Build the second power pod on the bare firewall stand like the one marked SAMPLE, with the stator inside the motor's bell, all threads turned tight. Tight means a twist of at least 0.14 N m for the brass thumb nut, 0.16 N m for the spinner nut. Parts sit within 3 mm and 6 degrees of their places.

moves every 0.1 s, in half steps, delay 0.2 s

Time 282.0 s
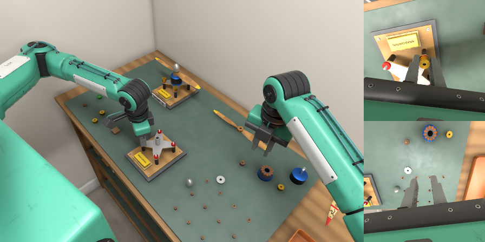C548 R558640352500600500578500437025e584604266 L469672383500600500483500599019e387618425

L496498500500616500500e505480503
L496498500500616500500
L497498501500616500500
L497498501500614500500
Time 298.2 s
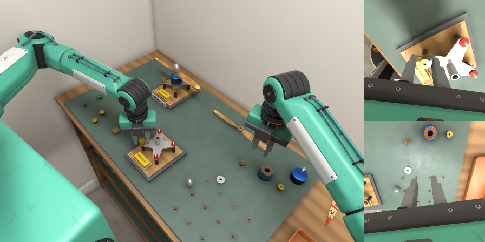C548 R557640352500600500578500437025e584604266 L469672383501600500596499530029e387612426

L499498497500386500500
L499498497500384500500
L498498499500384500500
L498498499500386500500e499512497
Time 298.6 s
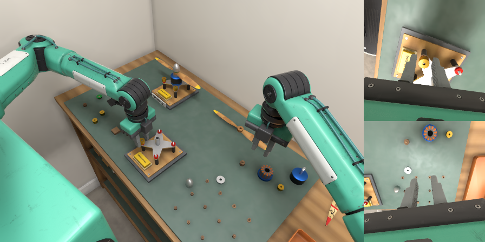C548 R557640352500600500578500437025e584604266 L469672383500600500543500590029e387616426

L498500499500386500500
L498500499500384500500
L498500499500384500500
L498498499500384500500
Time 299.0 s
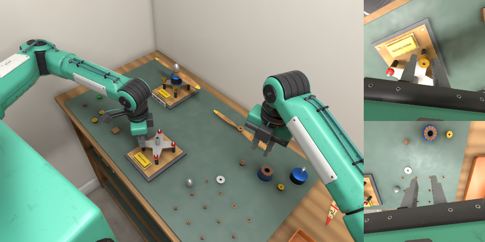C548 R557640352500600500578500437025e584604266 L469672383500600500463500593029e386619425

L497498496500384500500e500518496
L499498497500386500500
L498498499500386500500
L498498499500384500500
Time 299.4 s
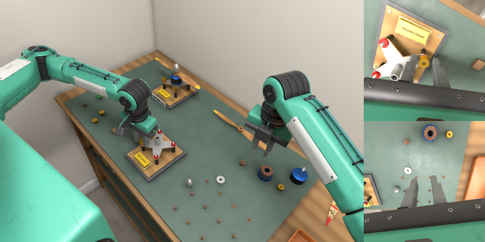C548 R557640352500600500578500437025e584604266 L469672383500600500406500535029e386623424

L498498499500384500500e501518494
L498500499502392501500
L498500499503430499500
L499500497501472498500
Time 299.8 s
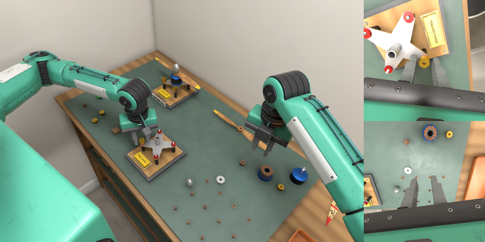C548 R557640352500600500578500437025e584604266 L469672383500600500410500456029e386628423

L498498499
L498498499500500500471
hold
hold
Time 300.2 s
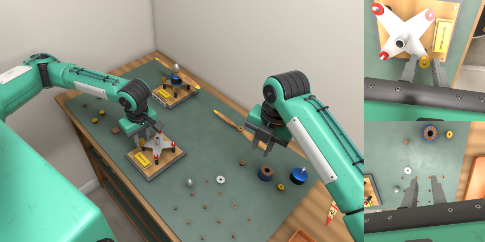C548 R557640352500600500578500437025e584604266 L469672383501600500422501437029e386629422

hold
hold
hold
L498498499500546500500
L498498499500590500500
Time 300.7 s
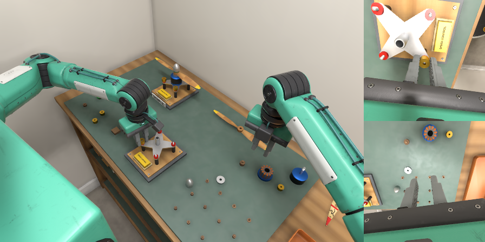C548 R557640352500600500578500437025e584604266 L469672383500600500422501437018e386629422

L498498499500612500500
L498498499500612500500e503474508
L498498499500612500500
L498498499500612500500
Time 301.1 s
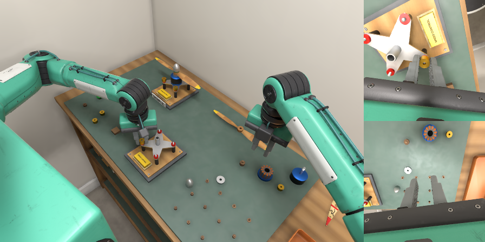C548 R557640352500600500578500437025e584604266 L469672383501600500400501504018e386625424

L496498498500614500500
L496498498500612500500
L496498498500612500500e502478505
L496498498500612500500
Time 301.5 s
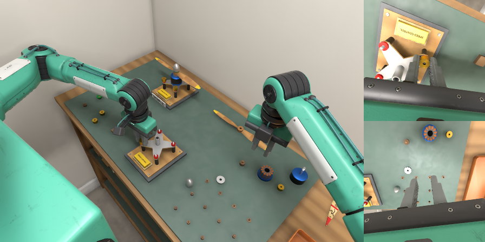C548 R558640352500600500578500437025e584604266 L469672383501600500433500574018e386621425

L496498500500612500500
L496498500500612500500
L496498500500612500500e505480503
L497498501500612500500
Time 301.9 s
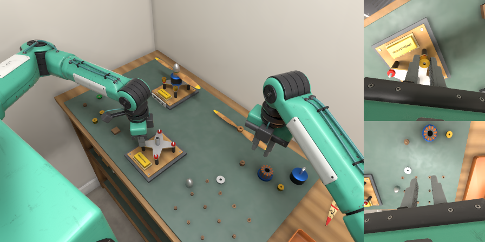C548 R558640352500600500578500437025e584604266 L469672383501600500508500600018e387617426

L497498501500614500500
L497498501500614500500
L497498501500612500500e505480503
L497498501500612500500
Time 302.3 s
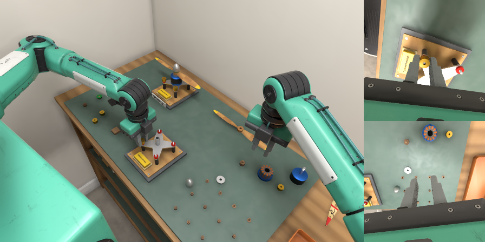C548 R558640352500600500578500437025e584604266 L469672383500600500577500563018e387614426

L497498501502612501500
L497498501503614499500
L497498501500612500500e503480504
L497498501500612500500
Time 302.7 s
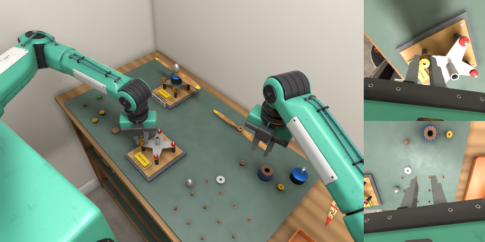C548 R558640352500600500578500437025e584604266 L469672383500600500599500488018e388610427

L497498501500612500500
L496498498500614500500
L496498500500614500500
L496496500500606500500e504486500
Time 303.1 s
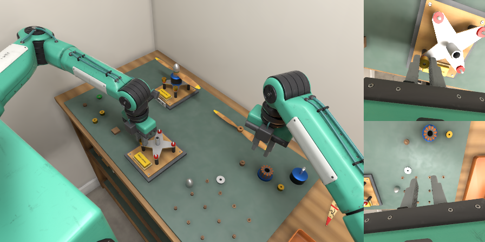C548 R558640352500600500578500437025e584604266 L469672383500600500560500420018e388607427

L496496500500568500500
L496498500500528500500
hold
hold
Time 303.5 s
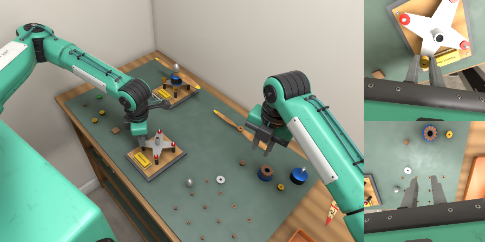C548 R558640352500600500578500437025e584604266 L469672383500600500515499401018e388605427

L497498501502530501500
L497498501502554501500
L497498501500544500500
L497498501501520498500
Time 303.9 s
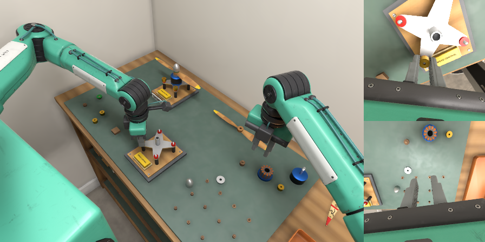C548 R557640352500600500578500437025e584604266 L469672383500600500497500400019e389605427

hold
hold
L498498499500500500510
hold
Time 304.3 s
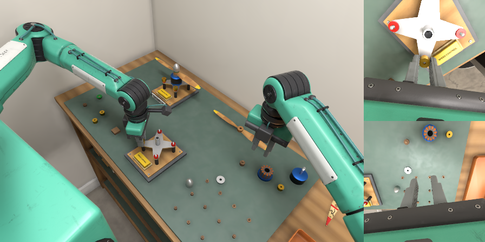C548 R557640352500600500578500437025e584604266 L469672383501600500488500401019e388605427

hold
L498498499
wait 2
L498476499500484500500
L496454503500468500504
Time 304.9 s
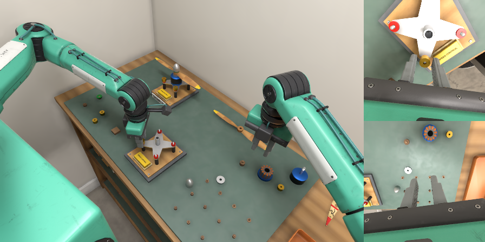C548 R557640352500600500578500437025e584604266 L469672383500600500488500401029e388605427

L485432513500450500500e479462503
L470426525500436500500
L451440545500424500500
L434466562500418500500
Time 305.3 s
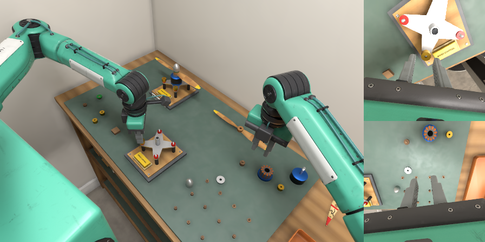C548 R558640352500600500578500437025e584604266 L467662385501600500514500401033e384598428

L426494571500414500500
L425512572500414500500
L427524571499416502500e408504479
L428530570499416502500
